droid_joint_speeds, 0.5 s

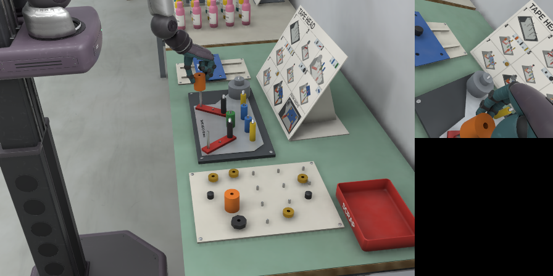R joints -38 59 -13 123 -9 -39 18, 424 189 126, 0 0 -100, 90 44 0, 30, tips 14 23 124, 24 68 125, 6 68 125, -10 43 56, -22 42 51. Torso joints 907. Base. Camera 330 -1174 845, 7 82 -57, 99 -11 -3

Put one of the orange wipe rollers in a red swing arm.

[0.00, 0.09, 0.01, -0.04, 0.02, -0.04, -0.01, 0.84, 0.000, 0.000, 0.000, 0.000, 0.000, 0.000, 0.000, 0.000, 0.000, 0.000, 0.000, 0.000, 0.000, 0.000, 0.000, 0.000, 0.000, 0.000, 0.000]
